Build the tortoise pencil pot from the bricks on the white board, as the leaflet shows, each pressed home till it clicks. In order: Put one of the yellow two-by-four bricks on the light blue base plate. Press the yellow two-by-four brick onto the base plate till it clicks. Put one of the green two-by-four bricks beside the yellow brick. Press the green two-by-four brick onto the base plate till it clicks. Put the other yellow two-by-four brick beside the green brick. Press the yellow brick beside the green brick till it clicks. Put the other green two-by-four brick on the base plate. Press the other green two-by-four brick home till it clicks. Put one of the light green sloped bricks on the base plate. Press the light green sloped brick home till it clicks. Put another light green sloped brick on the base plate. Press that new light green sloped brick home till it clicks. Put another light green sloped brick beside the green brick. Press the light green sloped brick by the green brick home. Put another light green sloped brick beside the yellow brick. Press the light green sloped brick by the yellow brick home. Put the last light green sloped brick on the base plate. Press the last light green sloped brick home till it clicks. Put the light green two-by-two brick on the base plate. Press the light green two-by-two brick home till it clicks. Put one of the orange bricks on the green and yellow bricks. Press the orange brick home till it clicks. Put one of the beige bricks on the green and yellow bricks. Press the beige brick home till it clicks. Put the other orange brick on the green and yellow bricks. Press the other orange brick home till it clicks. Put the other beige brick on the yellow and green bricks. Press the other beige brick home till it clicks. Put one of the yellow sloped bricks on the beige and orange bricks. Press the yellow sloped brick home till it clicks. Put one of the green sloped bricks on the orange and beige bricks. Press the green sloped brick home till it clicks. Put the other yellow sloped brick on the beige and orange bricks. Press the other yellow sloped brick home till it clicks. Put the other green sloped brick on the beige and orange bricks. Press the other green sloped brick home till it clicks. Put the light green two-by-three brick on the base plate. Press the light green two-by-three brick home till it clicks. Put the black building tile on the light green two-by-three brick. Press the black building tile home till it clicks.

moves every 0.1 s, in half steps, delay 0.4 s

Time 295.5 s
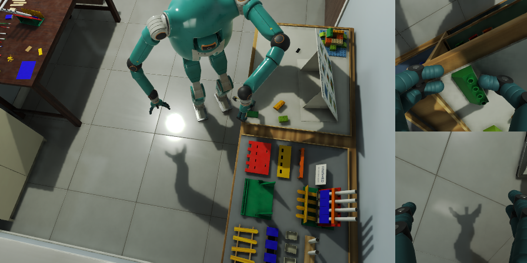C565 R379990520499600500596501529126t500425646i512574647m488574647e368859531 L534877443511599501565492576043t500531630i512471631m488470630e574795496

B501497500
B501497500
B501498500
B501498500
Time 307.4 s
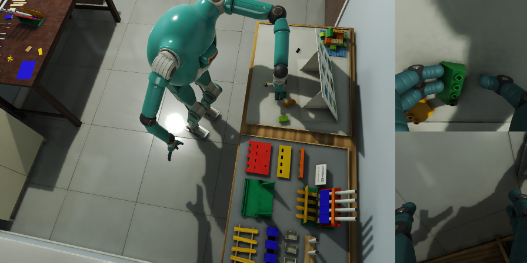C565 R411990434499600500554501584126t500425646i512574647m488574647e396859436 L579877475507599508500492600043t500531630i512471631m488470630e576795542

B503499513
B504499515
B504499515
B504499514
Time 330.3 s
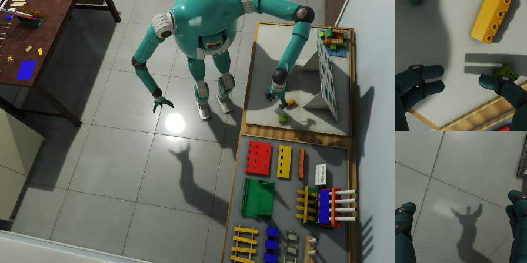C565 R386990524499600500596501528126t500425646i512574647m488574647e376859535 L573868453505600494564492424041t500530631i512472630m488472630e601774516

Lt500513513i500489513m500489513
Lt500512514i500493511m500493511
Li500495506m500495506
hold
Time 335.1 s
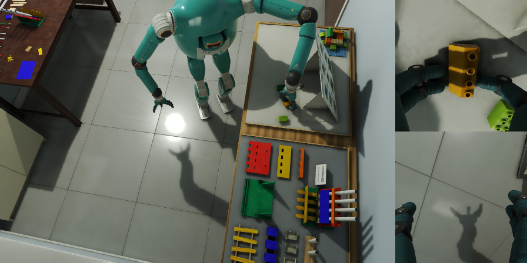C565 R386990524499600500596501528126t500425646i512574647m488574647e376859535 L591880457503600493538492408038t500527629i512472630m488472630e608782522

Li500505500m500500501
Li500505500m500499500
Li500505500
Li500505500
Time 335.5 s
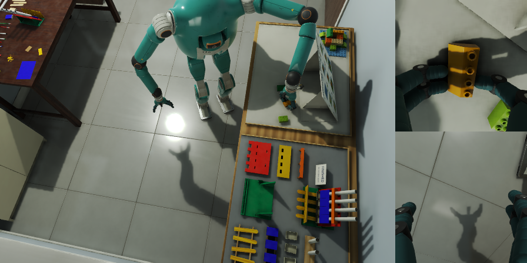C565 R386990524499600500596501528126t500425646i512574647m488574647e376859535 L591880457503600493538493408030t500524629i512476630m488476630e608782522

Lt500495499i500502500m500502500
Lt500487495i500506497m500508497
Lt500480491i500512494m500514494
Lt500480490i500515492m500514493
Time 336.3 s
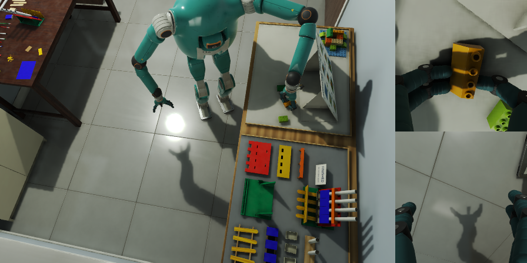C565 R386990524499600500596501528126t500425646i512574647m488574647e376859535 L591880457503600493538492408026t500524628i512481630m488479629e608782522

L500426502498488500500
L501400508500480500500e506446529
L502386516500472502500e508440537
L505380523500468502500e507442547
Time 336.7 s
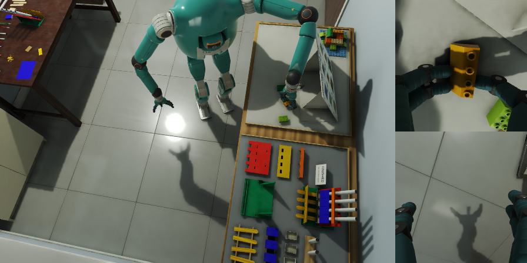C565 R386990524499600500596501528126t500425646i512574647m488574647e376859535 L591877457503600493539493408025t500523629i512481631m488480630e609781523

L509382533500464500500
L512382539500460500500
L517388546502458500500
L522394555502458500500i500518489
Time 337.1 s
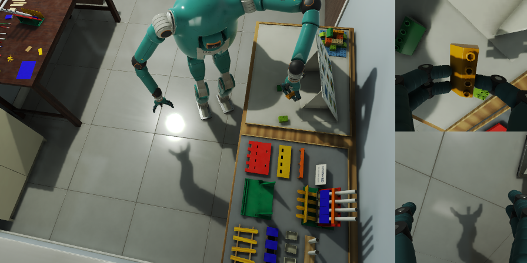C565 R386990524499600500596501528126t500425646i512574647m488574647e376859535 L592856459504600493554492416025t500523629i512481631m488480630e610771529

L528400565500456500500
L535408572500452500500i500519488m500509497
L542416577502450500500
L549426582502450500500
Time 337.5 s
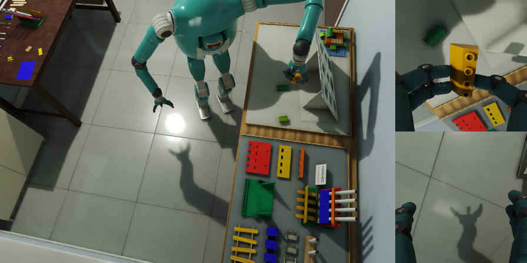C565 R386990524499600500596501528126t500425646i512574647m488574647e376859535 L595831468507600494576491436024t500522629i512480632m488482628e613761541

L557436587502448500500
L564450592502446500500t500482489i500519487m500508499
L570464593502446500500
L575476594502446500500
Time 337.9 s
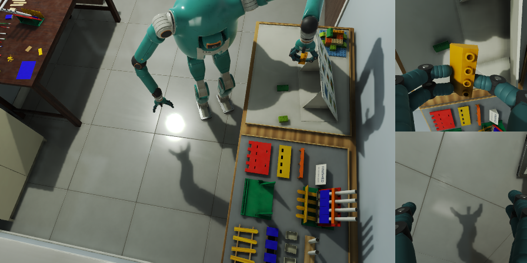C565 R386990524499600500596501528126t500425646i512574647m488574647e376859535 L603811484509600496594491467023t500522630i512480632m488483627e616759557

L580490591502446500500t500481489i500524486m500507500
L584504591502446500500
L586520586502448500500
L585532580502450498500t500486493i500514494m500509495
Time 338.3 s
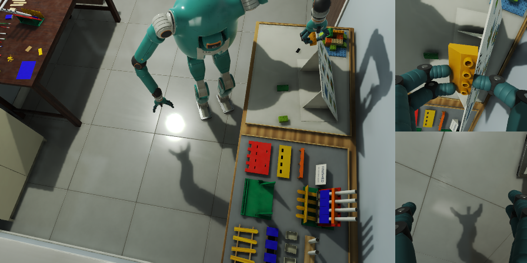C565 R386990524499600500596501528126t500425646i512574647m488574647e376859535 L618801504510600500599490506021t500521629i512479632m488487627e619763573

L584546576502450498500t500493500i500505502m500509495
L572550562502456498500t500505509i500496509m500500504
L541530534502476500500t500504508i500497507m500499505
Lt500501506i500498505m500500505
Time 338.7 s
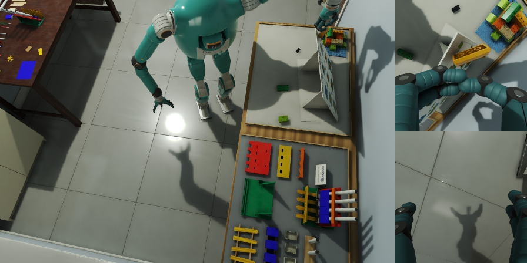C565 R386990524499600500596501528126t500425646i512574647m488574647e376859535 L636803523508600504589491544000t500505620i512499621m488492627e619771588

L498500498500500498500t500496498i500503499m500503499
L498500498t500488491i500510494m500510494
L500500500t500483486i500515490m500514490
L500500500t500486490i500512493m500511493
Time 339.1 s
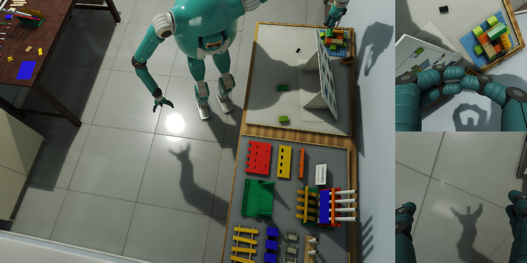C565 R386990524499600500596501528126t500425646i512574647m488574647e376859535 L648810534507599507576490565000t500507628i512496629m488494630e617775596

Lt500496500i500501502m500500502
Lt500522515i500480512m500480512
Lt500538518i500466517m500467515
Lt500537515i500462513m500466514
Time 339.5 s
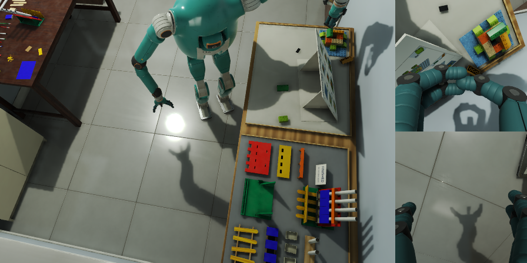C565 R386990524499600500596501528126t500425646i512574647m488574647e376859535 L648810533508599507575489565000t500502625i512499628m488498628e617775596

Lt500527506i500471506m500473507
Li500485501
hold
Lt500501500
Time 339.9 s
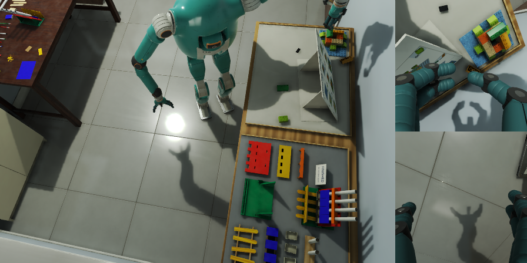C565 R386990524499600500596501528126t500425646i512574647m488574647e376859535 L648810533508599507576489565031t500525641i512478642m488477641e617775596

hold
hold
hold
hold
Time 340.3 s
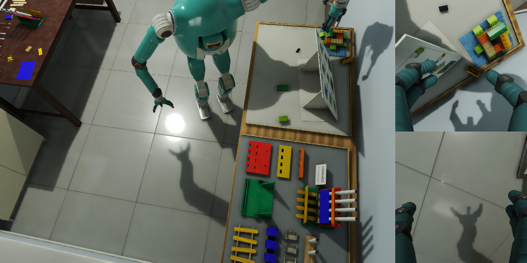C565 R386990524499600500596501528126t500425646i512574647m488574647e376859535 L648810533508599507576489565070t500544645i512457645m488458645e617775596

hold
L510484511t500505501i500495501m500495501
L522476525
L544502550498500502500i500496501e488496528
L565536571497500505500e482496541
L575558582t500501500e484506541
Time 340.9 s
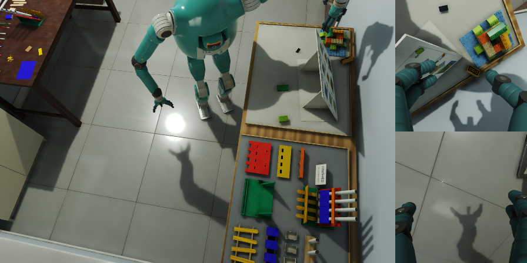C565 R386990524499600500596501528126t500425646i512574647m488574647e376859535 L648810533508599507576489565069t500544645i512457645m488457645e617775596

L572568578496500503500
L570572575494500503500
L570576577497500505500
L570576575497500505500
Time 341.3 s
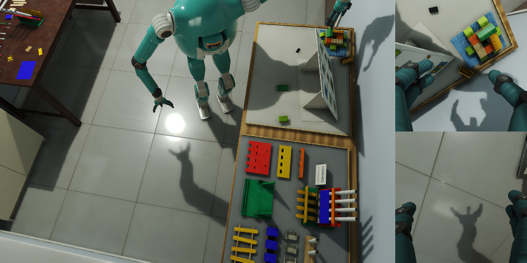C565 R386991524499600500596501528126t500425646i512574647m488574647e375859535 L656811543506600506576491565079t500548646i512452646m488453646e615775601

L567578573496500503500e507514491
L560576566496500503500
L553568555
L541550542498500500500
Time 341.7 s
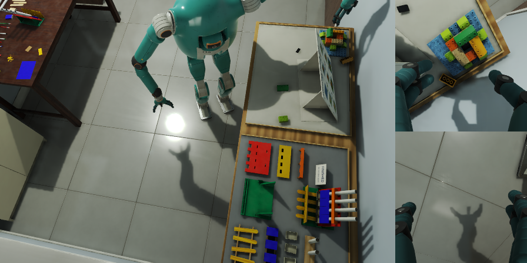C565 R386990524499600500596501528126t500425646i512574647m488574647e376859535 L672826560503600503576496565079t500549645i512452646m488453646e613777606

L526534526
L512518512
hold
L500500500
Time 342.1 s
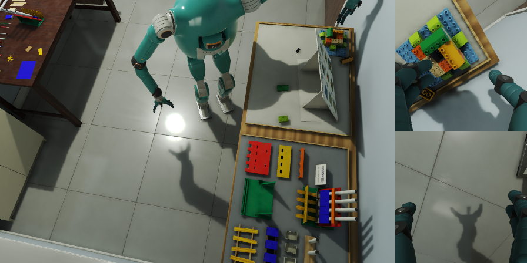C565 R386990524499600500596501528126t500425646i512574647m488574647e375859535 L685842574499600501576500565079t500549645i512452646m488453646e616779601

hold
L500496500
L500474500
L496444501
L488416500e491492520
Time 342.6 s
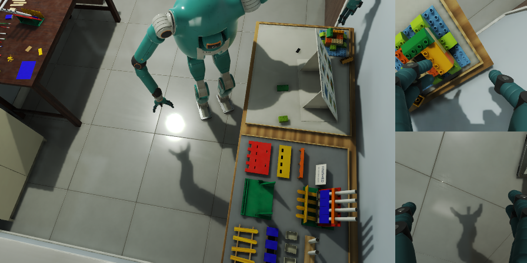C565 R386990524499600500596501528126t500425646i512574647m488574647e375859535 L688847578500600500576500565079t500549645i512452646m488453646e617779598

L479396497e489490522
L467388493e487486524
L454388489
L441392482e478472528
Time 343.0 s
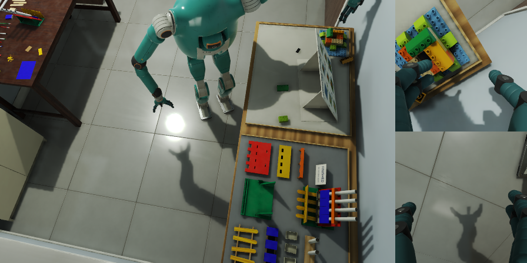C565 R386990524499600500596501528126t500425646i512574647m488574647e375859535 L688841578500600500576500565079t500549645i512452646m488453646e616778599

L428400478e472458528
L417410470e466448529
L410420465e460444528
L405432458e459446524
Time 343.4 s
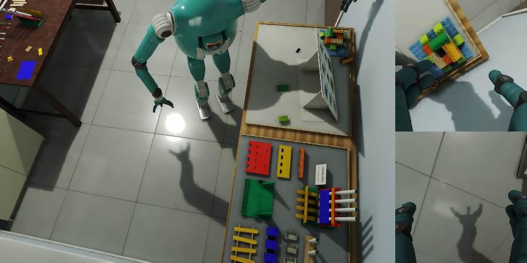C565 R386990524499600500596501528126t500425646i512574647m488574647e376859535 L681818576500600500576500565079t500549645i512452646m488453646e614775605

L400444452
L395456449
L395466445
L394476439e494494503
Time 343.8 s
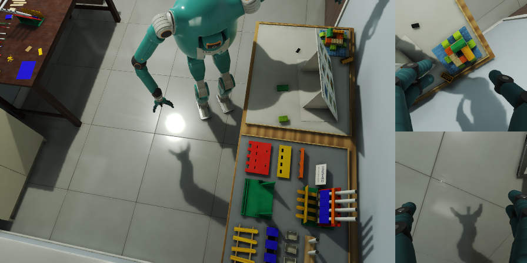C565 R386990524499600500596501528126t500425646i512574647m488574647e375859535 L665798570501600500576499565079t500549645i512452646m488453646e606765611

L397484430e505498491
L402494424e517498477
L405502417e525498464
L414510410e531494449
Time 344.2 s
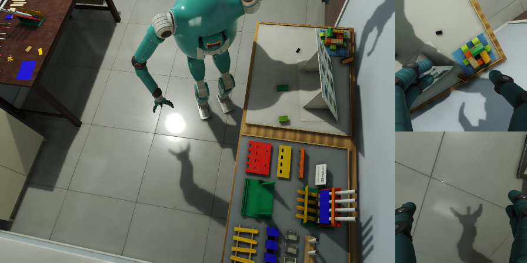C565 R386990524499600500596501528126t500425646i512574647m488574647e376859535 L643788560501600500576499565079t500549645i512452646m488453646e600759615

L423518402e525480438
L434526395e527480423
L444534393500500500500
L456542395
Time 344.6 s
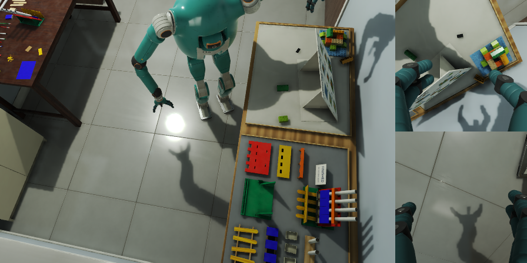C565 R386990524499600500596501528126t500425646i512574647m488574647e376859535 L622786544501600500576499565079t500549645i512452646m488453646e603758611

L469546397498500502500e569592368
L475550397e549588369
L476554392e523560381
L480562394e503530400
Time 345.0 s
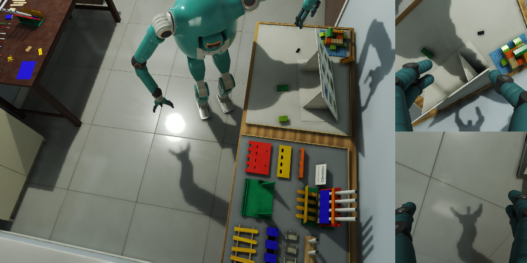C565 R386991524499600500596501528126t500425646i512574647m488574647e375859535 L607791523501600501576499565079t500549645i512452646m488453646e611757593

L485568399e496520418
L490572402e493524424
L492582406
L493588414
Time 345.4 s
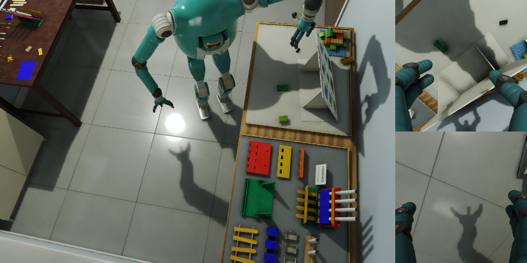C565 R386990524499600500596501528126t500425646i512574647m488574647e376859535 L601802501500600500576500565079t500549645i512452646m488453646e622774566

L492594420
L493600428
L495606438
L495602452
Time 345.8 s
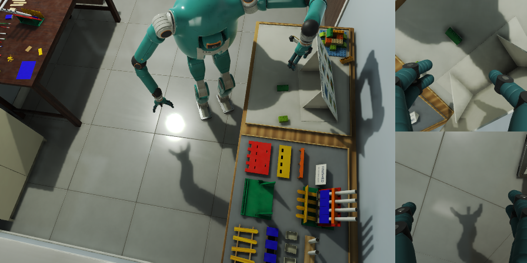C565 R386990524499600500596501528126t500425646i512574647m488574647e376859535 L598818479500600501576500565079t500549645i512452646m488453646e620780548

L493594465
L495576479
L496556488
L499530494
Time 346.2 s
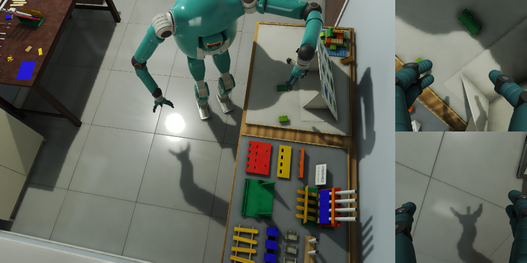C565 R386990524499600500596501528126t500425646i512574647m488574647e376859535 L596839464500600501576500565079t500549645i512452646m488453646e617791535

L500510498
hold
hold
L500500500
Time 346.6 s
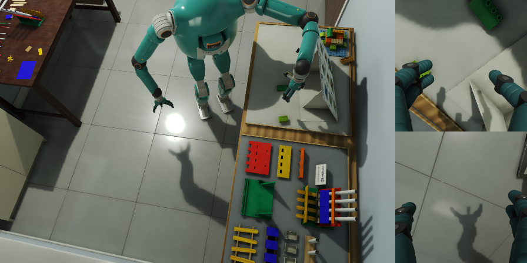C565 R386990524499600500596501528126t500425646i512574647m488574647e376859535 L595856458500600500576500565079t500549645i512452646m488453646e614798531

Lt500503501i500497501m500497501
Lt500511502i500490502m500489502
Lt500517502i500485502m500482502
Lt500520500i500479500m500483501
Lt500518498i500484499m500484499
Lt500511498i500490498m500490498
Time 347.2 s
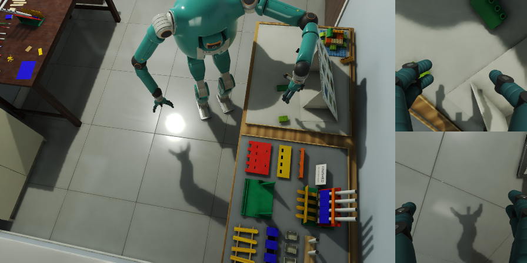C565 R386990524499600500596501528126t500425646i512574647m488574647e376859535 L595857458500600500576500565083t500551646i512450647m488451647e614799531

Li500496499
Lt500500499
L500498500t500497500i500502500m500502500
L503478506500508500500t500489500i500511500m500511500
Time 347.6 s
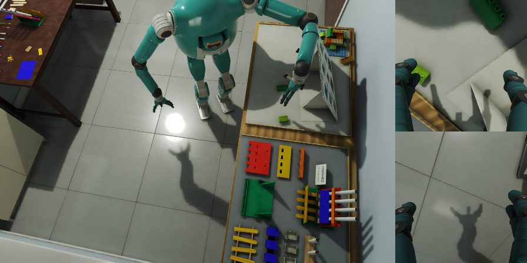C565 R386990524499600500596501528126t500425646i512574647m488574647e376859535 L595857458500600500576500565126t500573646i512428647m488429648e614799531

L508452515500518500500t500488500i500512500m500512500
L511424533500530500500t500489500i500510500m500511500
L510406551500542500500t500492499i500510499m500511499
L506400568500552500500t500494500i500510500m500511500
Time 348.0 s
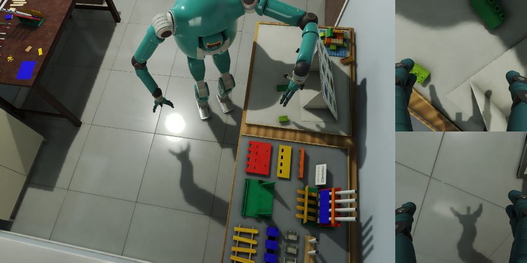C565 R386990524499600500596501528126t500425646i512574647m488574647e376859535 L595856458500600500576500565126t500574646i512428647m488428647e614799531

L502404579502556500500t500494500i500511500m500511500
L499410589502558500500t500494500i500510500m500505500
L498418597502560500500t500493500i500504500m500505500
L501426603502560500500t500492500i500504500m500504500
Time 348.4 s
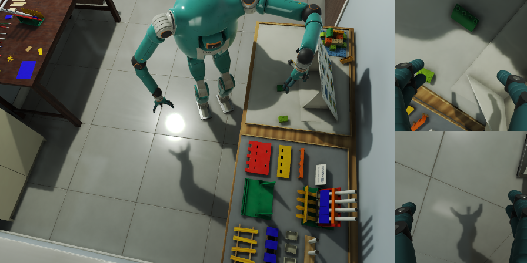C565 R386990524499600500596501528126t500425646i512574647m488574647e376859535 L597839466500600499590500543100t500560646i512442647m488443647e617792536

L503432605502562500500t500501500m500502500
L510436608502566502500t500492501i500511500m500510500
L516440611502570502500t500498500i500502500m500502500
L527446611500574500500t500496500
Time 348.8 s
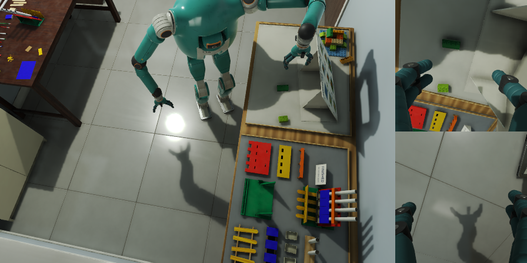C565 R386990524499600500596501528126t500425646i512574647m488574647e376859535 L597820486501600500600499501084t500553646i512452647m488451647e621781552

L538454610500580500500t500499499e451440631
L555468597502582500500
L569482585502584500500e457484589
L583498567502584500500e469498565
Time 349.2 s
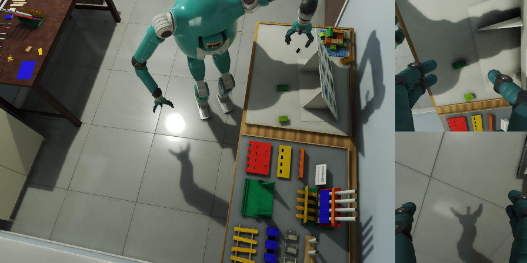C565 R386990524499600500596501528126t500425646i512574647m488574647e376859535 L600807509500600500588499453073t500548646i512458647m488457647e620769576

L594514549500584500500e484506539
L604530531500582498500e496508517
L609546514502582498500e509512495
L611556498502580498500
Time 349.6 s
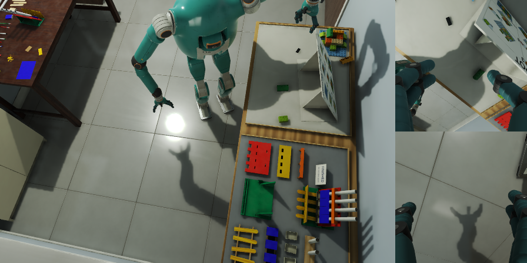C565 R386991524499600500596501528126t500425646i512574647m488574647e375859535 L612801529500600500546500411074t500547645i512455647m488455647e610760601

L607564482500574498500
L603570473499570496500
L598578465499568496500
L591582460499564496500
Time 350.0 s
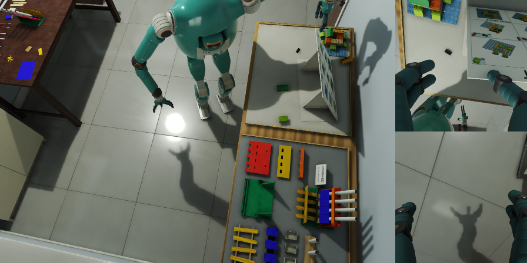C565 R386990524499600500596501528126t500425646i512574647m488574647e376859535 L634808535499600500487500401074t500547645i512455647m488455647e608762605

L585588457500562498500
L579592458500560498500
L571600461499558496500
L560604467499556496500
